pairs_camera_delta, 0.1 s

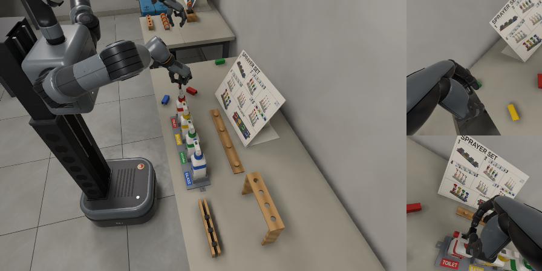R -105 -245 1156, -11 58 80, 99 3 12, 5, tips 18 30 108, 25 58 109, 6 45 63, -14 43 56. L -144 -610 1348, -1 64 77, -100 6 -6, 28, tips 17 -24 123, 26 -69 124, 6 -69 124, -13 -40 67. Base. Camera 1720, 0 -65 -76

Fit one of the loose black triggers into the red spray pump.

R: position x=-4 y=+7 z=+11 rotation rx=+1.0 ry=+2.7 rz=-2.3 grip=-5 thumb thumb_x=+2 thumb_y=+7 thumb_z=-3 index index_x=+0 index_y=-6 index_z=-3 middle middle_x=+0 middle_y=+0 middle_z=+0 ring ring_x=+0 ring_y=+0 ring_z=+0 | L: position x=+1 y=+0 z=+0 grip=+1 thumb thumb_x=+0 thumb_y=+0 thumb_z=+0 index index_x=+0 index_y=+0 index_z=+1 middle middle_x=+0 middle_y=+0 middle_z=+0 ring ring_x=+0 ring_y=+0 ring_z=+0 | base forward=+0 left=+0 turn_left=+0.0
